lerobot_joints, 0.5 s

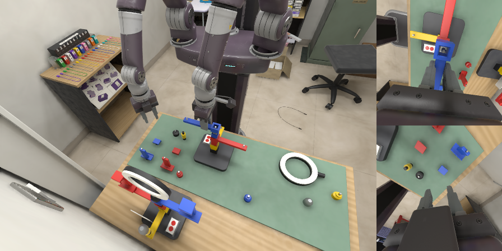R joints 0 25 38 91 0 27 -49, 438 -190 196, 0 0 -100, 76 -65 0, 36. L joints -21 25 32 98 2 24 -71, 401 53 207, 0 -2 -100, 100 0 0, 21. Torso joints 838. Base. Camera 809 227 765, -53 -33 -78, -41 90 -11
{"right_j1.pos": 0.0, "right_j2.pos": 24.7, "right_j3.pos": 37.9, "right_j4.pos": 90.8, "right_j5.pos": -0.4, "right_j6.pos": 26.6, "right_j7.pos": -49.3, "right_grip.pos": 38, "left_j1.pos": -21.3, "left_j2.pos": 24.7, "left_j3.pos": 32.2, "left_j4.pos": 98.3, "left_j5.pos": 2.2, "left_j6.pos": 24.3, "left_j7.pos": -70.6, "left_grip.pos": 22, "t1.pos": 837.6, "forward.pos": 0.0, "left.pos": 0.0, "turn_left.pos": 0.0}

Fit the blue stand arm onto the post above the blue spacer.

{"right_j1.pos": 0.0, "right_j2.pos": 24.7, "right_j3.pos": 37.9, "right_j4.pos": 90.8, "right_j5.pos": -0.4, "right_j6.pos": 26.6, "right_j7.pos": -49.3, "right_grip.pos": 38, "left_j1.pos": -21.3, "left_j2.pos": 26.2, "left_j3.pos": 32.9, "left_j4.pos": 97.5, "left_j5.pos": 2.3, "left_j6.pos": 22.8, "left_j7.pos": -70.8, "left_grip.pos": 0, "t1.pos": 837.5, "forward.pos": -0.1, "left.pos": 0.1, "turn_left.pos": 0.0}
